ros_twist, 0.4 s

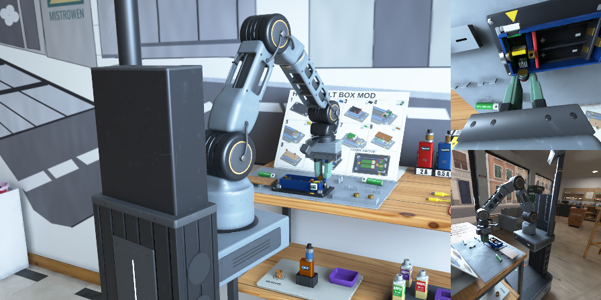R 475 -33 897, 1 0 -100, -18 98 0, 17. Base. Camera -756 -711 1281, 74 64 -21, 65 -76 -3

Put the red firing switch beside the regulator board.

twist: {linear: {x: 0.000, y: 0.000, z: -0.021}, angular: {x: 0.00, y: 0.00, z: 0.00}}
gripper: {position: 0.011}
cmd_vel: {linear: {x: 0.000, y: 0.000}, angular: {z: 0.000}}
